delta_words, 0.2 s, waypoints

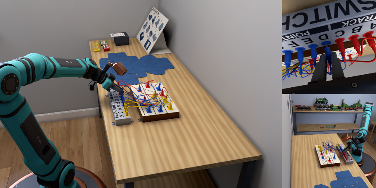R -101 727 1266, 72 67 17, -23 0 97, 11. Camera 1604, 0 51 86, 100 -1 0

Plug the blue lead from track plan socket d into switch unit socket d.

R left 4 down 7 near 1 tipleft 1 close 11
